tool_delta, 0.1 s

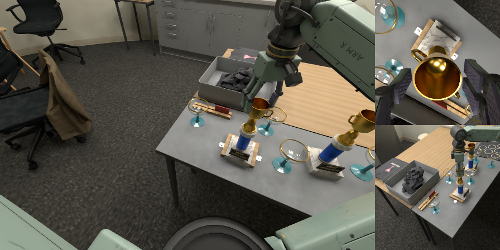R 214 322 380, 0 100 0, -99 -1 -16, 69. Base. Camera 1339, 0 74 67, 100 0 0

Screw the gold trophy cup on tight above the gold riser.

R500500500500500500460 B500500500
